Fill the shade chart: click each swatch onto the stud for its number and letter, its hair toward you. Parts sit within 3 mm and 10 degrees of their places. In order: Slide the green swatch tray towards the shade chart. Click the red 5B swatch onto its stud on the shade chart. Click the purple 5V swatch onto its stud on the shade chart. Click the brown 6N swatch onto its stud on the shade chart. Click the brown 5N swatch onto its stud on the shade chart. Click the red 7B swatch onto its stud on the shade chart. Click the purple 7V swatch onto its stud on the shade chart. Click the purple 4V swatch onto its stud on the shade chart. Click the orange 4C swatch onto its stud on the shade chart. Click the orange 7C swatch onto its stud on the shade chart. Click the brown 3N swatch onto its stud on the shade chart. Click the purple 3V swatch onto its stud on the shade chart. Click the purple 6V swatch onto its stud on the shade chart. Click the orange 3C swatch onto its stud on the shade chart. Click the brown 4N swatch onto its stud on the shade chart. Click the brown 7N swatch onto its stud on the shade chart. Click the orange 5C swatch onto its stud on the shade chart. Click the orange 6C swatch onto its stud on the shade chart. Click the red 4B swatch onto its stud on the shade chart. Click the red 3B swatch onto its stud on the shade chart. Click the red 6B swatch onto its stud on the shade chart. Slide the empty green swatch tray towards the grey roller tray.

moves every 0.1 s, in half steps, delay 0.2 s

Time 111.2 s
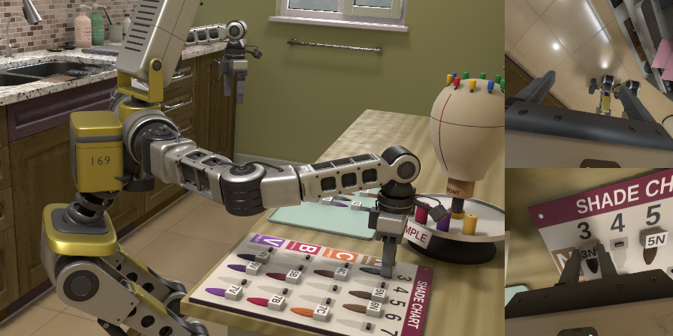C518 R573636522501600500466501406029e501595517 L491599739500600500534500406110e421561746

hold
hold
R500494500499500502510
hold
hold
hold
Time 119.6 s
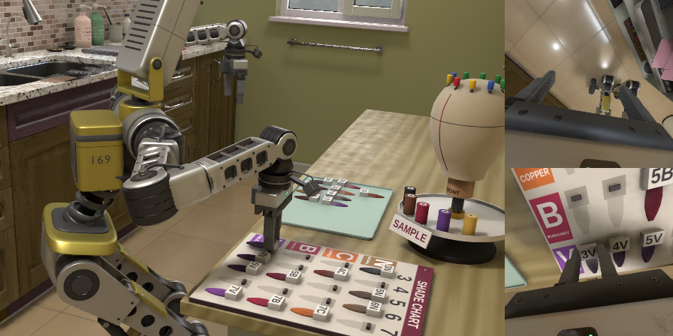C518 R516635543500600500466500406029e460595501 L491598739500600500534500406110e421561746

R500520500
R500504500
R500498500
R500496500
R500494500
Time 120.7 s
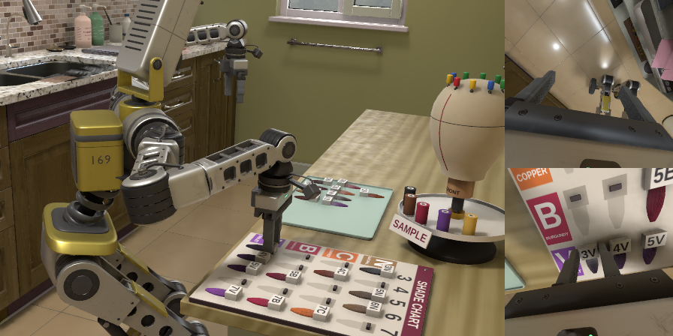C518 R516635543501600499466500406039e459595501 L491598739500600500534500406110e421561746

R499494502
R499480502
R503472505500496500500
R507474512500486500500
R515480527499468502500
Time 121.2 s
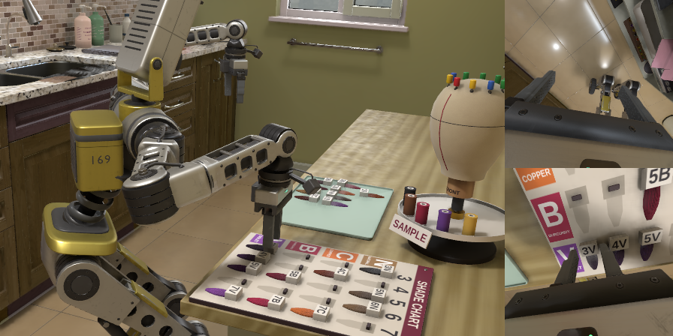C518 R516632544501600500466500406038e460595501 L491598739500600500534500406110e421561746

R524484545499448502500
R532488562500428500500
R537492573500414500500
R539496578500408500500
R541498579500406500500
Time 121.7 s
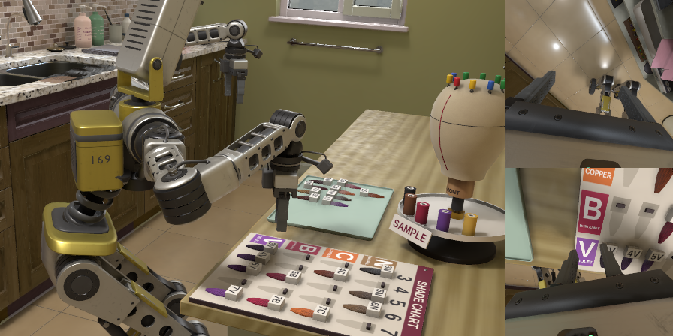C518 R522627555500600499511499401038e474594503 L491598739500600500534500406110e421561746

R541500579500406500500
R541500581502406501500e583498550 Le500502500
R541500581502406501500
R541498579501406498500
R541500579500406500500
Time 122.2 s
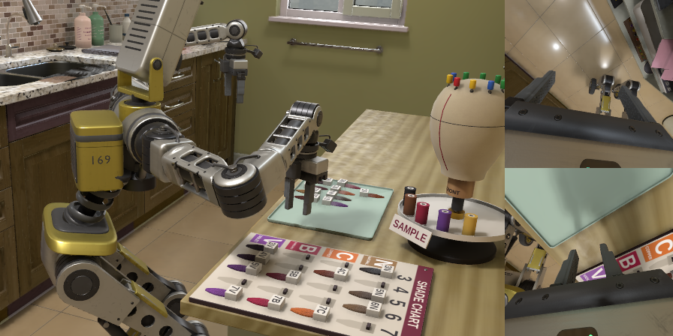C518 R533627577500600500584500445038e499595515 L491598739500600500534500406110e421561746

R541500579500406500500
R539504580500406500500e553486566 Le500500500
R541506579502406499500e545482566
R541510579502406499500e541490566
R541518579500406500500
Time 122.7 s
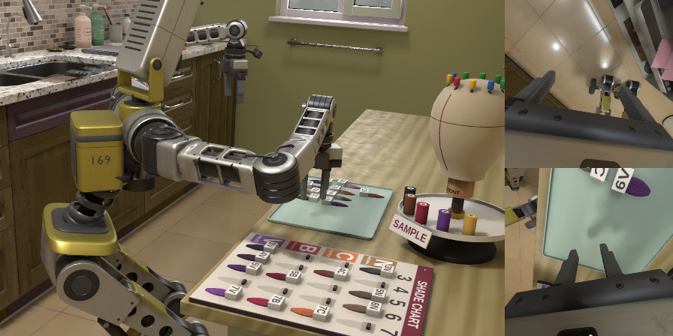C518 R544627598500600499596500529038e517594533 L491598739500600500534500406110e421561746

R538520576500410500500
R535520567501420498500
R526518552501438498500
R517514534500458500500
R509508519502476501500
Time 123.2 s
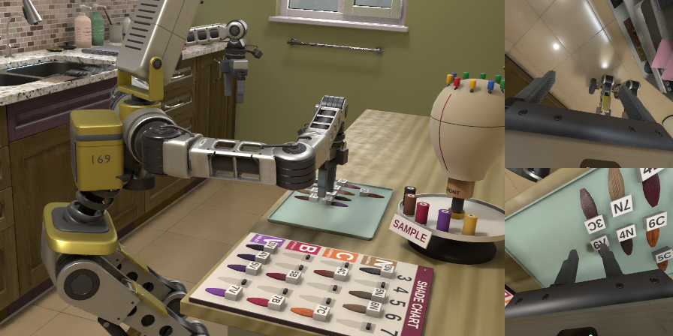C518 R554632618500600499546500589038e526593552 L491598739500600500534500406110e421561746

hold
R502500501
hold
hold
R499506498
R499512498498502499500
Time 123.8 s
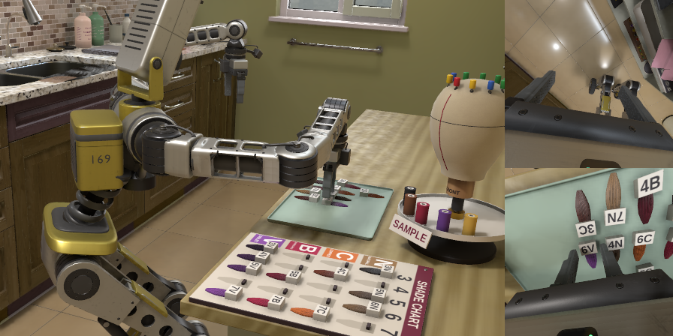C518 R556633622500600500532500595038e528594557 L491598739500600500534500406110e421561746

R501518498
R500520500
hold
R500504500
hold
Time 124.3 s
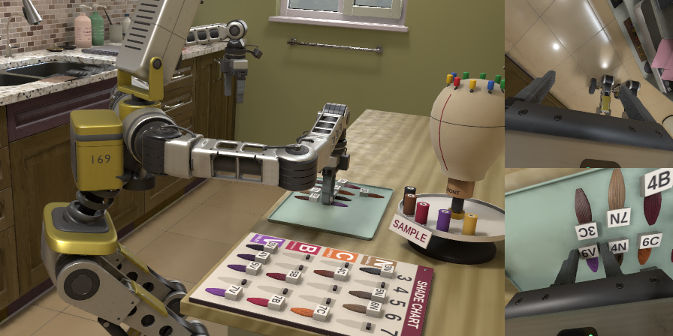C518 R555637621500600499533501595038e528596556 L491598739500600500534500406110e421561746

hold
R500500500500500500462
hold
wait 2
R500490500
R500474500
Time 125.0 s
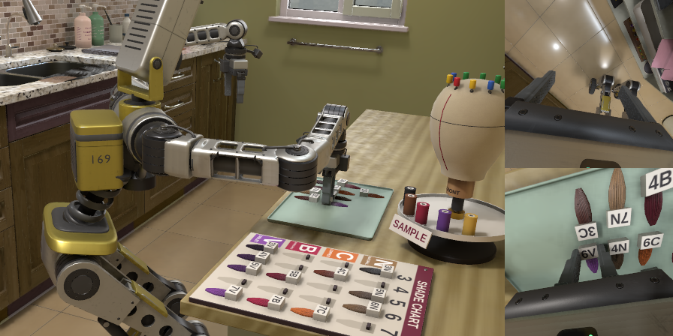C518 R555637621500600499533501594029e528596556 L491598739500600500534500406110e421561746

R498462493501506498500
R491460483500514500500e493476481
R480462461500532500500e485466460
R467468434500552500500e474474434
R458476410502570501500e461486413
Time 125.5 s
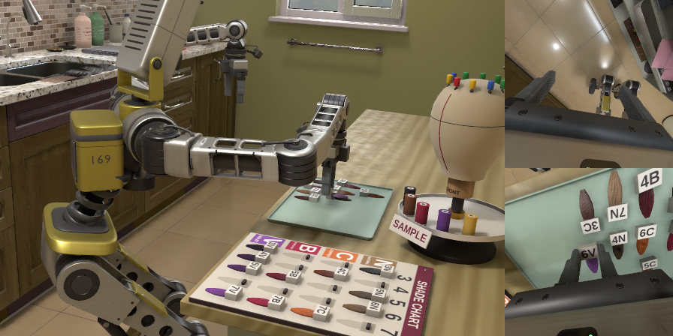C518 R554630619501600499540500592029e527592555 L491598739500600500534500406110e421561746

R450484393501584502500
R445490384499592502500
R443496381499596502500
R443498383500596500500
R443500383499594502500
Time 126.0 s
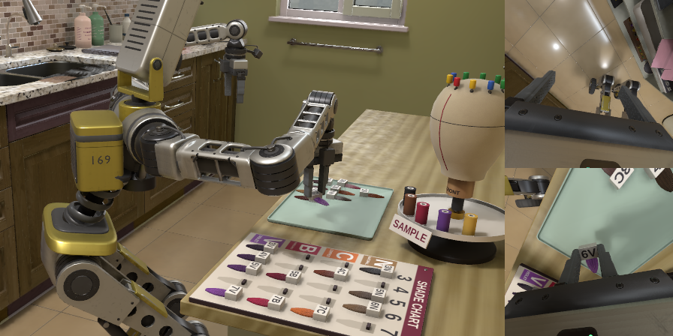C518 R542624592501600500591499542029e515589531 L491598739500600500534500406110e421561746

R443500381499594502500
R443500381499596502500
R443500381498596501500
R443500381498594499500
R443502381500594500500
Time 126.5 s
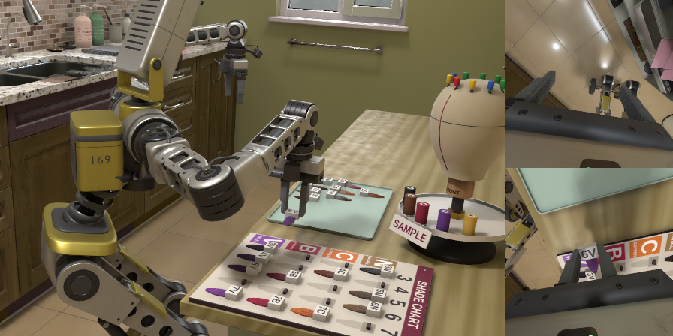C518 R527624560500600500590500456029e488594509 L491598739500600500534500406110e421561746

R445502384500594500500e363492482 Le500500500
R445504384499594502500e357452497
R443504383499594502500e360424515
R447502389498588499500e381418529
R455502399498578499500e412440530
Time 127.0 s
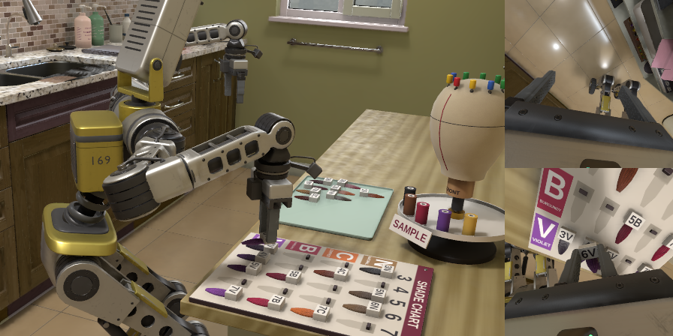C518 R512625529500600500523500403029e452593501 L491598739500600500534500406110e421561746

R464502423498562499500
R475504449498542499500
R485502473500522500500
R495500490
hold
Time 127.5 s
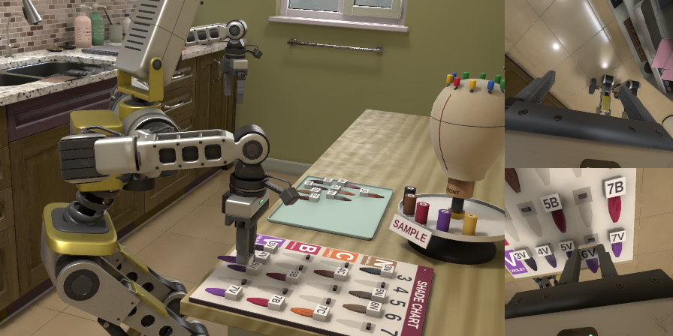C518 R502626508500600499466500406029e431580507 L491598739500600500534500406110e421561746

hold
hold
R502518499
R505536497499500502500
R504540499
R502534501
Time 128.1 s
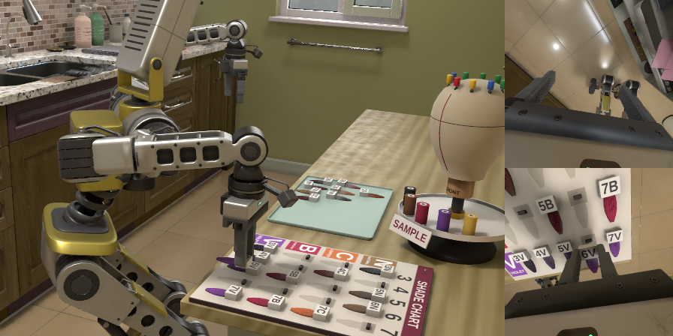C518 R502627507500600500465500406029e430580507 L491598739500600500534500406110e421561746

R500530500
R498528499
R500532500e499512498
R500536500
R500522500
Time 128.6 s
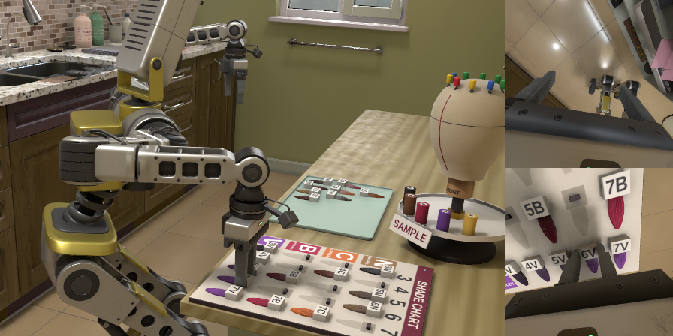C518 R502636507500600500464500407029e431581507 L490598739500600500534500406110e421561746

R500506500
R500498500
R500496500
R500494500
hold
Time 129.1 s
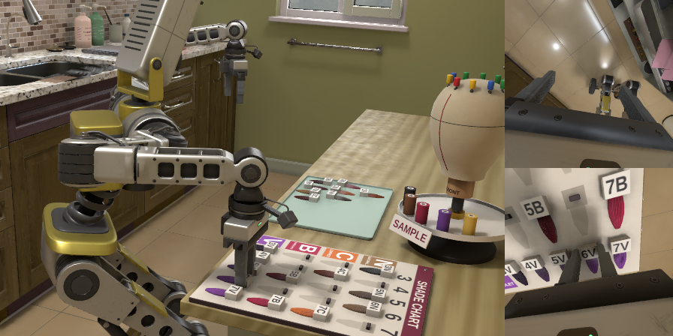C518 R502636507500600500465500406029e430582507 L491598739500600500534500406110e421561746

hold
R500494500499500502510
R500494500499500502508
hold
hold
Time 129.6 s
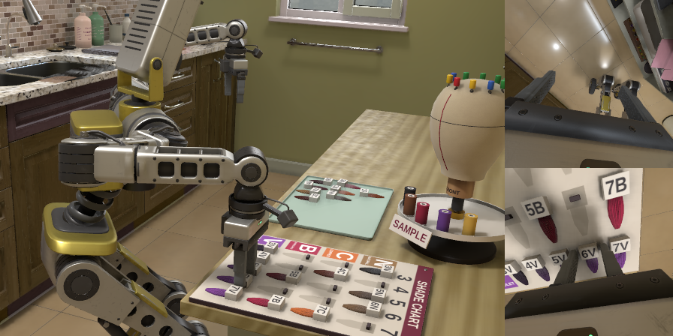C518 R503635507500600499465500406039e430582507 L491598739500600500534500406110e421561746

R500500500
R500486500
R501474502
R507472512
R517478526
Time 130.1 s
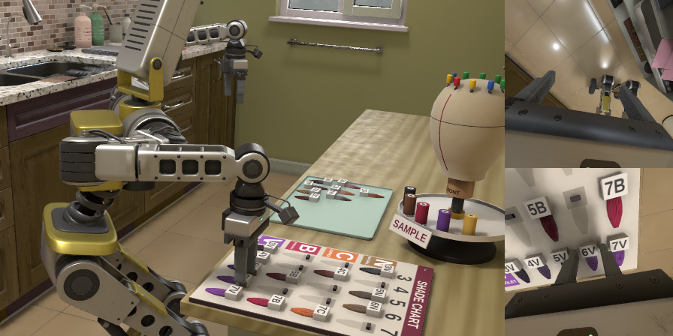C518 R503634507500600499465499406037e431581507 L491598739500600500534500406110e421561746

R533484549
R547488574e555502483
R558490594e581508480
R564494609e602516480
R564498615
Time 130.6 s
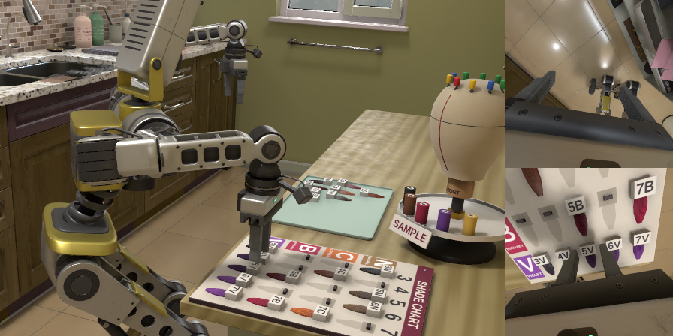C518 R511628520500600499465499406037e439580505 L491598739500600500534500406110e421561746

R562502616
R559502618
R555502618
R552500622
R549500623502502499500
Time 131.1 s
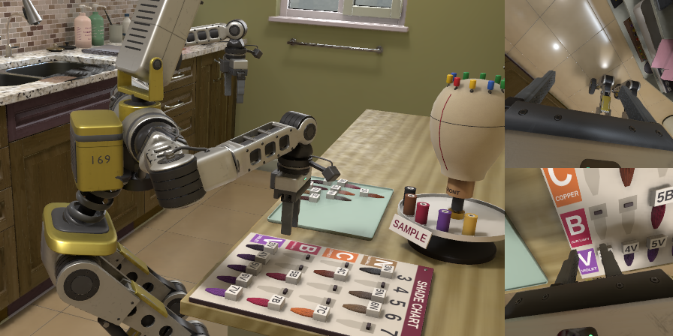C518 R527627551499600499465499406037e471587503 L491598739500600500534500406110e421561746

R546502626e631546587
R544502628e608508586
R540502626e591480587
R535508627e578464588
R531516628e565456590 Le501502498
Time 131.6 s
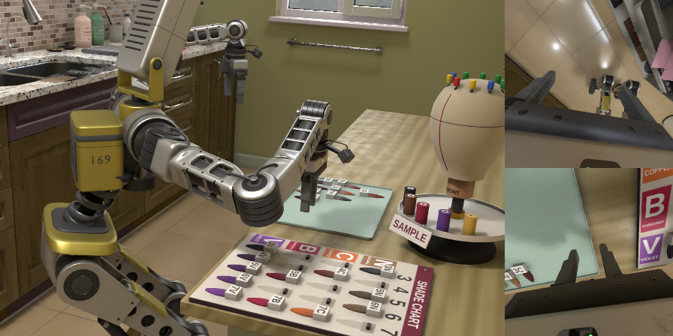C518 R539627584500600500464500407037e508601523 L491598739500600500534500406110e421561746

R530520626e554462591
R524522616e546480593
R518524601
R512518572
R506512543
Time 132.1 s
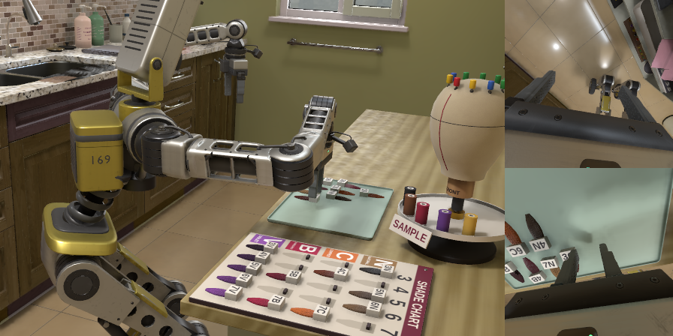C518 R547632617500600499464499407037e525593548 L491598739500600500534500406110e421561746

R503508520500502500500
hold
hold
hold
R501504498502498501500
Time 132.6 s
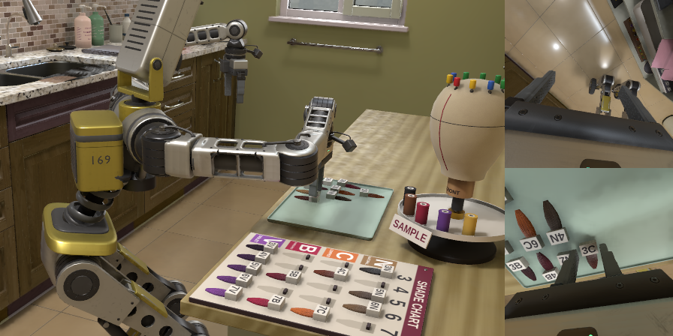C518 R548634625500600499463499407037e528593558 L491598739500600500534500406110e421561745

R501508498
R499514498502500499500
R498518499
R500512500
hold
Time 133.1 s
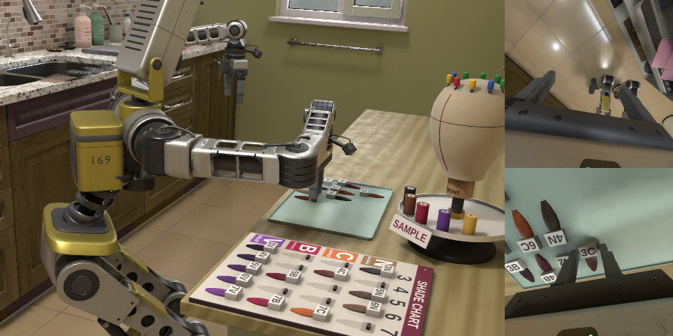C518 R548636625500600501463501407037e528594557 L491598739500600500534500406110e421561746

R500500500
hold
R500500500500500500463
hold
hold
hold
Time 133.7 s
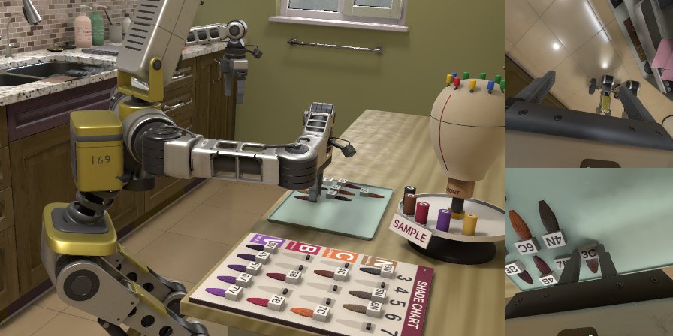C518 R548637625500600501463501407029e528595556 L491598739500600500534500406110e421561746

R500498500
R500484500
R501466498
R500460485
R501462469
R505466441
R506470416499498502500e471478429
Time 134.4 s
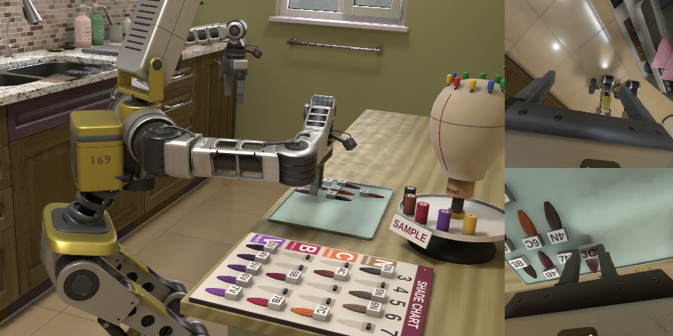C518 R548633625501600501463501407029e527593556 L491598739500600500534500406110e421561746

R507482392e459480413
R507488379e450494408
R506496375
R506498373
R508500373
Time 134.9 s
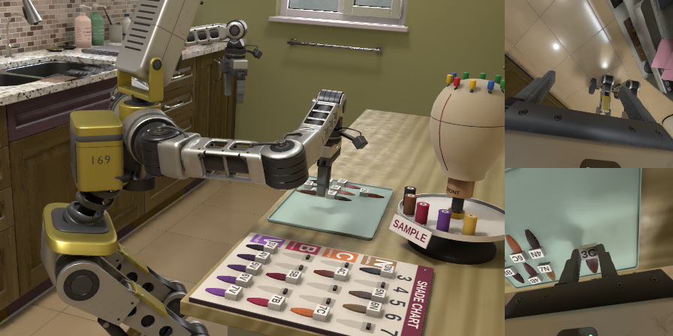C518 R549625600500600501464501407029e519589537 L491598739500600500534500406110e421561746

R508502373
R508502373
R508502373500498500500
R508504373
R505506376
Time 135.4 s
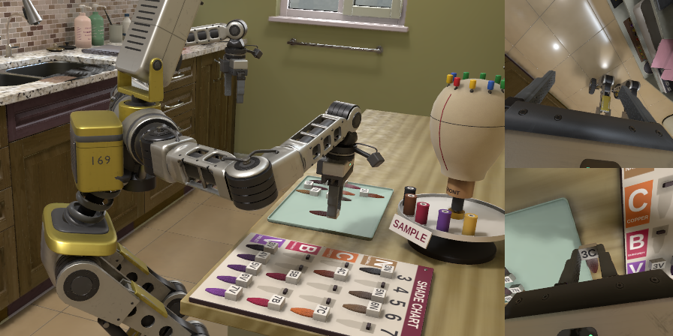C518 R552625566500600501464501407029e502593518 L491598739500600500534500406110e421561745

R506506387
R506504404
R506504431
R502502459
R501502482
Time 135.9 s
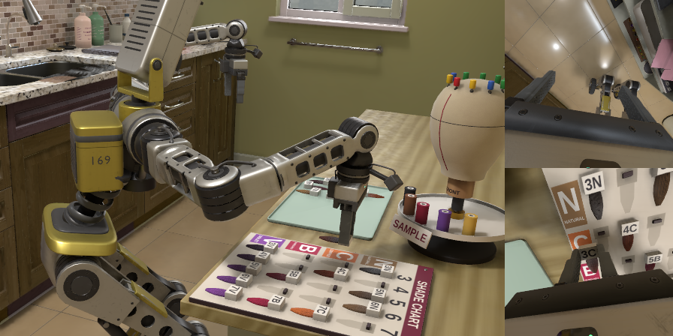C518 R554626535499600501465501406029e490595510 L491598739500600500534500406110e421561745

hold
hold
hold
hold
R501514502500498500500
R501528502498498499500
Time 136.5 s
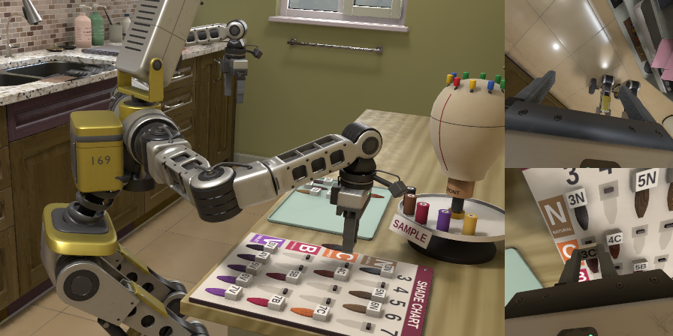C518 R554627529500600501465501406029e489595509 L491598739500600500534500406110e421561745

R500534500
R500530500
R500526500
R500528500
R500536500
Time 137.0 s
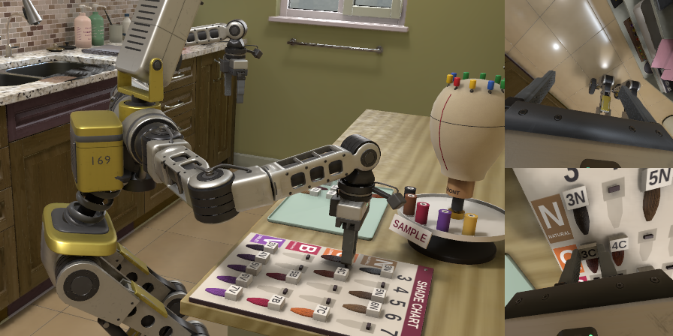C518 R554634529500600500466500406029e487595508 L491598739500600500534500406110e421561745

R500542500
R500524500
R500504500
R500496500501500502500
R500492500
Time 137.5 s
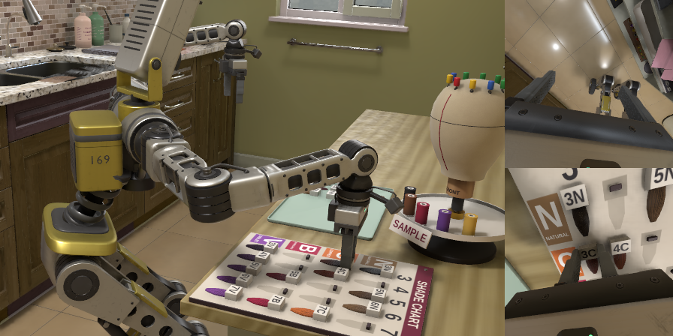C518 R554636529501600500466500406029e486595508 L490598739500600500534500406110e421561746

hold
hold
hold
R500492500500500500510
hold
R500496500501500502500
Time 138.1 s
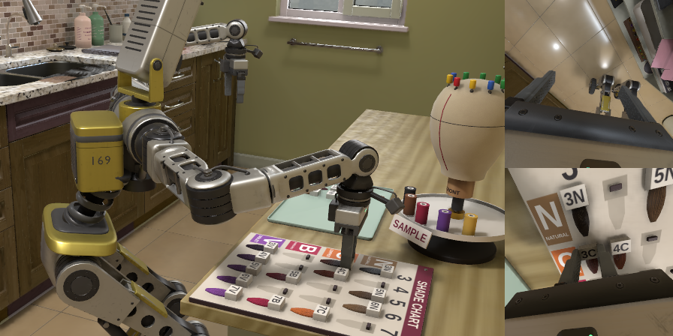C518 R554636529501600500466500406029e486596508 L491598739500600500534500406110e421561745

hold
R499498502
R498486501
R499474502500498500500
R501474511500490500500
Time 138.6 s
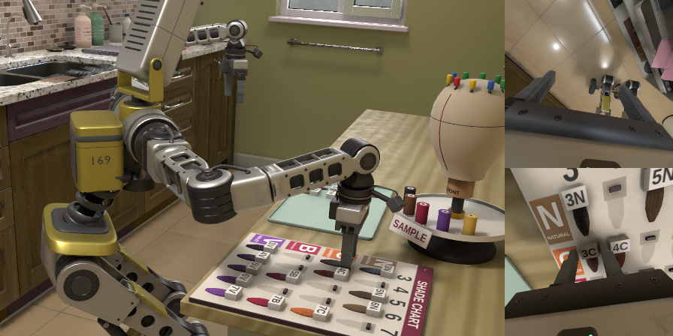C518 R554634529500600500466501406039e487595508 L491598739500600500534500406110e421561745

R501478523500478500500
R504482549500458500500
R504486572500440500500
R506492592500422500500e537488522 Le500498500
R506496600500412500500
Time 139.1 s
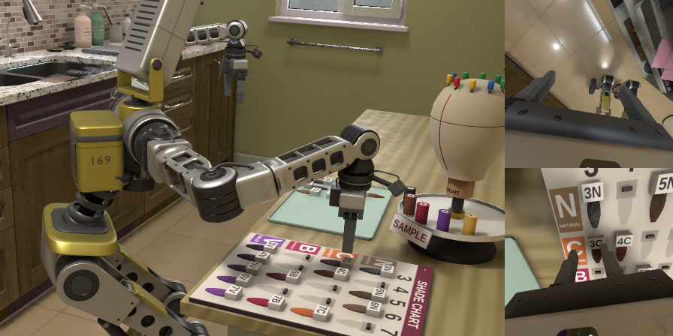C518 R554629533500600501477501403039e490595510 L491598739500600500534500406110e421561745

R506496606500408500500
R506500606500408500500
R506500606500408500500
R506500606500408500500
R506500606500408500500
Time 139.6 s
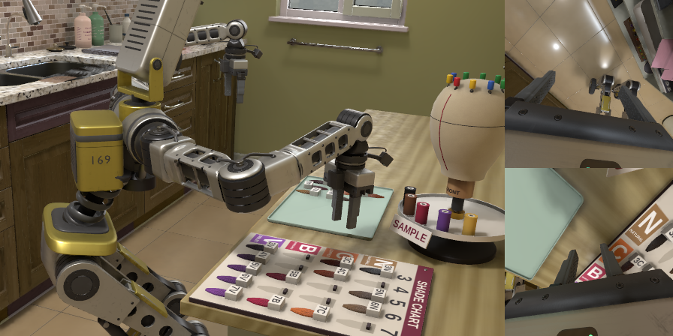C518 R556627559500600500551500414039e502593518 L491598739500600500534500406110e421561745

R506500606500408500500
R506500606502408501500e550490565
R508500607502408501500e545488567
R508502607501408498500
R506508606501408498500
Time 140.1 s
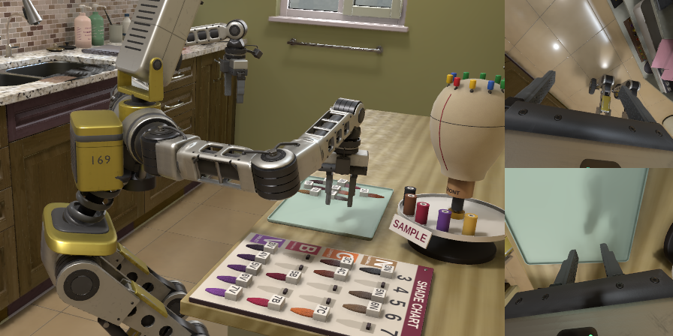C518 R557627590500600500600500492039e517591534 L491598739500600500534500406110e421561745

R507514604500408500500
R507518604500410500500
R505522595502418501500
R505520581502428501500
R504516556501448498500
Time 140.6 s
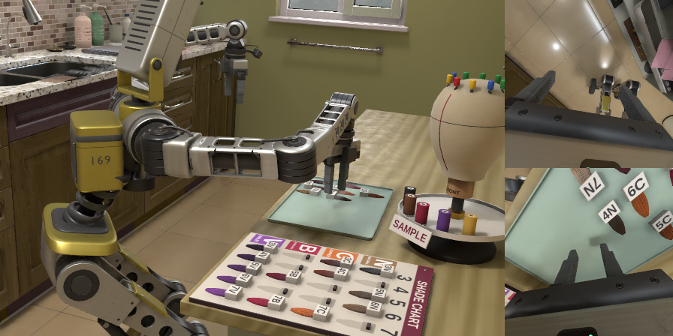C518 R559630619500600499571501570039e527591556 L491598739500600500534500406110e421561745

R502512536501468498500
R502506515
R501502504500496500500
hold
hold
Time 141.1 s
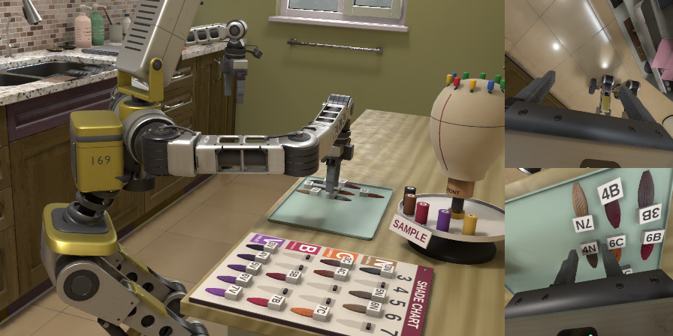C518 R560633633500600500537500593039e530592568 L491598739500600500534500406110e421561745

R501504498500502500500
R501512498
R500518500
R500518500
R500512500
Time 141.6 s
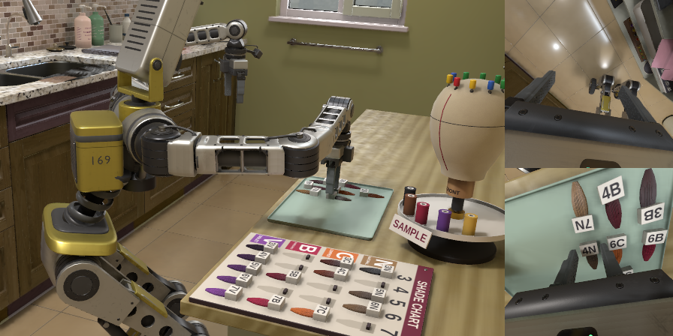C518 R560635633500600500537500593039e530592568 L491598739500600500534500406110e421561745

hold
hold
hold
R500500500500500500461
hold
hold
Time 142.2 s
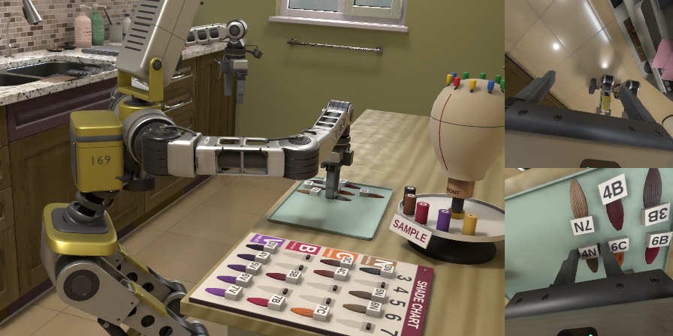C518 R560637633500600500537500593039e530594568 L491598739500600500534500406110e421561745

hold
R500490500
R500474500
R500462494502506501500
R499460481500514500500
R501464454500532500500
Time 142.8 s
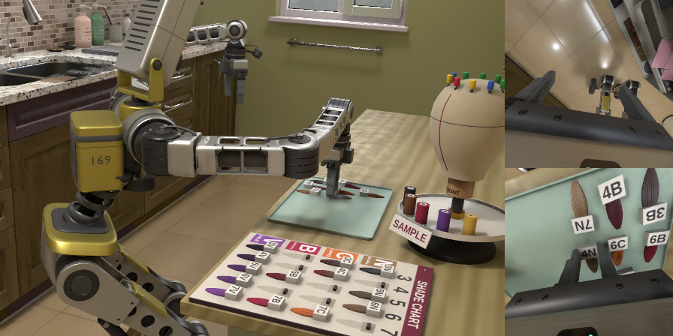C518 R560635633500600500537500593029e530592568 L491598739500600500534500406110e421561745

R503468428500552500500
R504474403500570500500
R504482387499584502500
R505492376499590502500
R504496374500592500500
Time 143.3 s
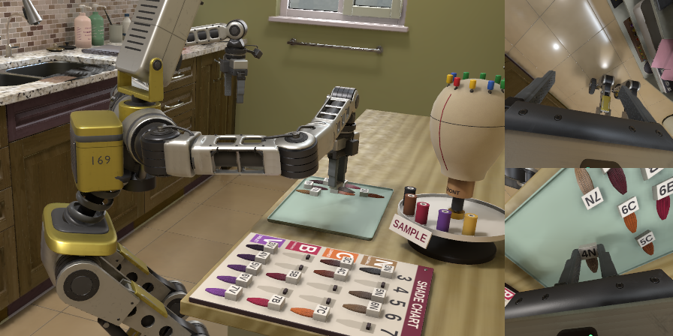C518 R560626618501600500569499573029e527589556 L491598739500600500534500406110e421561745

R504500374500592500500e449500410
R504500374499592502500
R504500374499592502500
R505500372498594499500
R506500373498594499500
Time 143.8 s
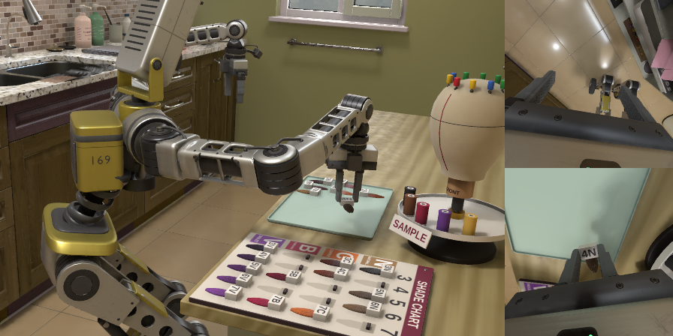C518 R562624584500600501600500496029e516590532 L491598739500600500534500406110e421561745

R508500375500592500500
R510502376500592500500
R510502374499592502500
R512502374499592502500
R512504374498592499500
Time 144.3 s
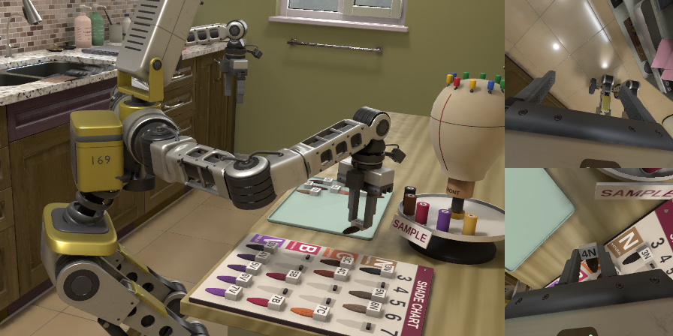C518 R563624553500600501568500426029e503592518 L491598739500600500534500406110e421561745

R510506380498586499500
R508506394498578499500
R507504419498560499500
R508502446498540499500
R506502473498522499500
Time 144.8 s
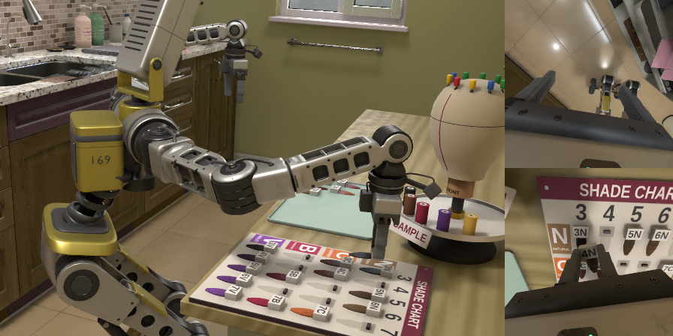C518 R566626517500600501484501401029e498593514 L491598739500600500534500406110e421561745

R503500490
hold
hold
hold
R504518501
R506534502500498500500
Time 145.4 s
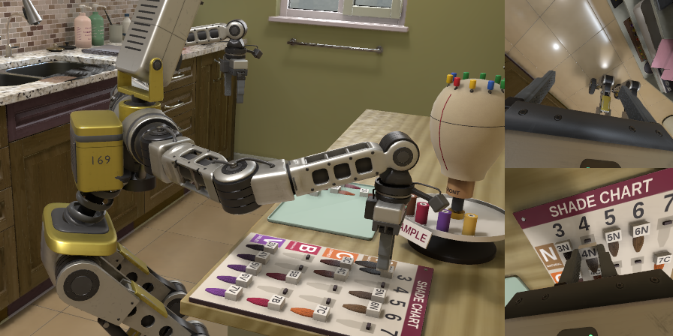C518 R567626510500600500464500407029e499593515 L491598739500600500534500406110e421561745

R504538501
R502532501
R500528500
R500530500
R500540500
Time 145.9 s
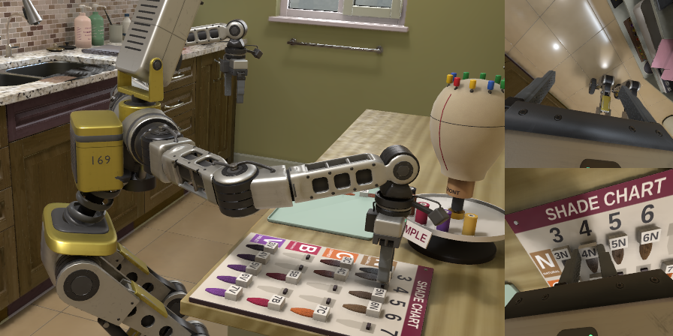C518 R568633510500600500465500406029e498594514 L491598739500600500534500406110e421561745

R500550500
R500530500
R500504500
R500496500
R499492502
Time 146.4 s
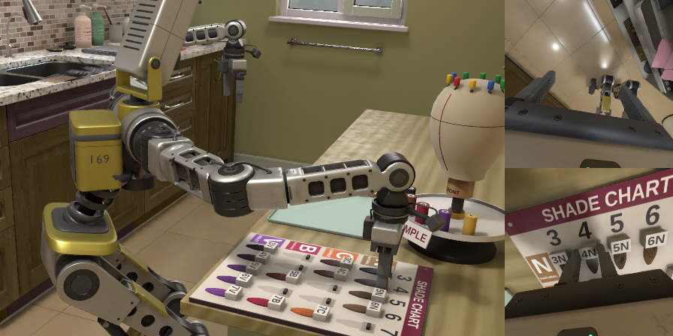C518 R568636510502600500465500406029e497595514 L490598739500600500534500406110e421561746

hold
hold
hold
R499492502502500501510
hold
